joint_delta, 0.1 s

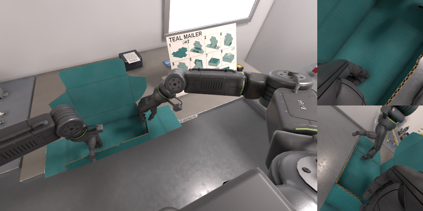R joints 70 58 -83 112 94 -48 -29, 455 -132 93, 2 5 -100, 26 97 6, 7, tips 13 30 104, 17 49 105, 3 49 105, -10 50 102, -23 52 92. L joints 75 36 -94 107 71 -77 61, 424 86 39, -52 8 -85, -83 20 52, 81, tips 13 7 103, 18 -89 104, 4 -89 104, -10 -90 102, -23 -87 86. Torso joints 752. Base. Camera 120 -33 570, 60 -27 -75, -41 -91 0

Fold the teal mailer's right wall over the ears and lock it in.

R501497501495503498498501t500500500i500499500m500500500r500501500l500500500 L489494496476519504481500t499499501i500500500m502482497r500500500l500499499 T499 B500500500
